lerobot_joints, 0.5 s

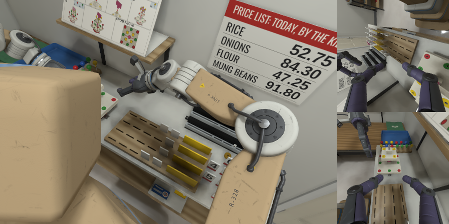R joints 123 2 -112 85 -17 21 -156, 418 149 1142, 9 76 -64, 99 -10 2, 44, tips 0 -30 146, 0 30 147. L joints 134 85 -116 122 -56 38 71, 335 280 1091, 19 -74 -65, -16 63 -76, 42, tips 0 30 146, 0 -29 147. Torso joints 506. Base. Camera 33 -172 1617, 59 22 -77, 48 -87 12
{"right_j1.pos": 122.5, "right_j2.pos": 2.2, "right_j3.pos": -111.9, "right_j4.pos": 85.0, "right_j5.pos": -17.0, "right_j6.pos": 21.2, "right_j7.pos": -155.8, "right_grip.pos": 35, "right_thumb_x.pos": 0.0, "right_thumb_y.pos": -30.0, "right_thumb_z.pos": 145.8, "right_index_x.pos": 0.0, "right_index_y.pos": 30.4, "right_index_z.pos": 146.8, "left_j1.pos": 133.9, "left_j2.pos": 85.2, "left_j3.pos": -115.6, "left_j4.pos": 122.1, "left_j5.pos": -55.7, "left_j6.pos": 38.1, "left_j7.pos": 70.5, "left_grip.pos": 33, "left_thumb_x.pos": 0.0, "left_thumb_y.pos": 29.7, "left_thumb_z.pos": 146.1, "left_index_x.pos": 0.0, "left_index_y.pos": -28.9, "left_index_z.pos": 146.9, "t1.pos": 505.8, "forward.pos": 0.0, "left.pos": 0.0, "turn_left.pos": 0.0}

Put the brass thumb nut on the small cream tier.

{"right_j1.pos": 122.5, "right_j2.pos": 2.0, "right_j3.pos": -111.9, "right_j4.pos": 84.7, "right_j5.pos": -17.0, "right_j6.pos": 21.2, "right_j7.pos": -155.8, "right_grip.pos": 34, "right_thumb_x.pos": 0.0, "right_thumb_y.pos": -29.9, "right_thumb_z.pos": 145.8, "right_index_x.pos": 0.0, "right_index_y.pos": 30.1, "right_index_z.pos": 146.7, "left_j1.pos": 133.9, "left_j2.pos": 85.3, "left_j3.pos": -115.6, "left_j4.pos": 121.9, "left_j5.pos": -55.9, "left_j6.pos": 38.2, "left_j7.pos": 70.2, "left_grip.pos": 33, "left_thumb_x.pos": 0.0, "left_thumb_y.pos": 29.9, "left_thumb_z.pos": 146.0, "left_index_x.pos": 0.0, "left_index_y.pos": -28.8, "left_index_z.pos": 147.0, "t1.pos": 505.8, "forward.pos": 0.2, "left.pos": -155.3, "turn_left.pos": 0.3}
